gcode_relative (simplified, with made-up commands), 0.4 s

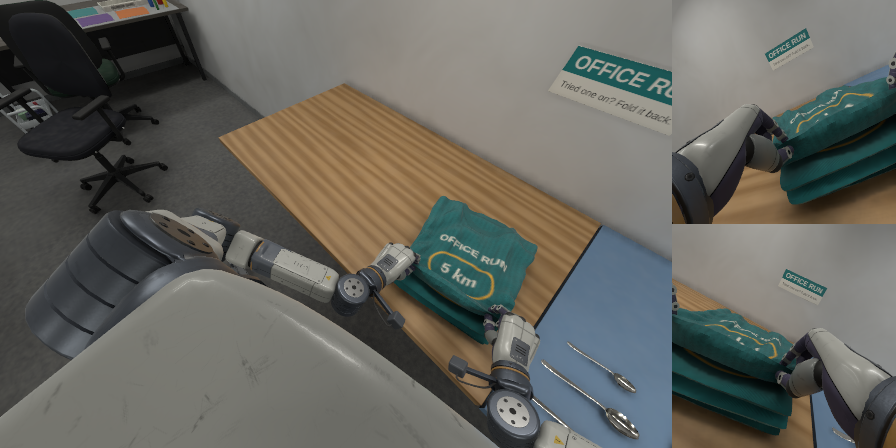R 466 -127 88, 60 26 -76, 79 -1 62, 0, tips 14 40 122, 16 57 125, 7 45 63, -10 43 56, -22 42 51. L 467 76 87, 59 -26 -76, -79 1 -62, 0, tips 17 -40 123, 16 -57 125, 7 -45 62, -10 -43 56, -22 -41 51. Base. Head 39 54. Camera 107 46 689, 46 37 -81, 63 -78 0

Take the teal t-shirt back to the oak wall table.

T1 G91 G1 X17.5 Y-0.1 Z31.3 A-0.1 B4.9 C0.0 S0.0
T2 G91 G1 X18.3 Y1.0 Z32.0 A0.0 B4.6 C0.0 S0.0
